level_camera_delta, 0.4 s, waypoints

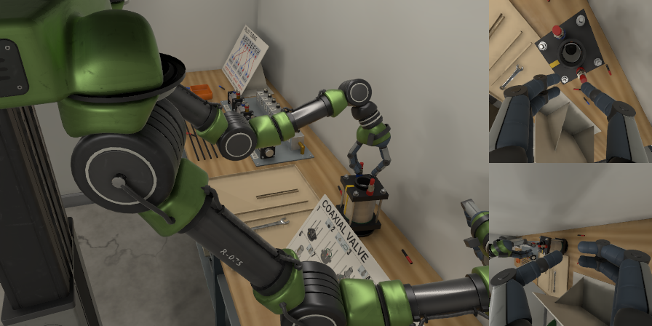R 485 592 640, 27 62 74, 34 66 -67, 20, tips 0 -19 129, 12 18 130, -12 18 131. L 359 673 993, 0 100 0, 89 0 -46, 31, tips 0 25 146, 12 -23 146, -12 -23 147. Base. Camera 1780, 0 55 83, 100 -1 0

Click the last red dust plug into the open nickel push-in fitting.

R500500500t500500500i500499500m500500500 L492476501501500497499t500500500i500500500m500501499 B500500500
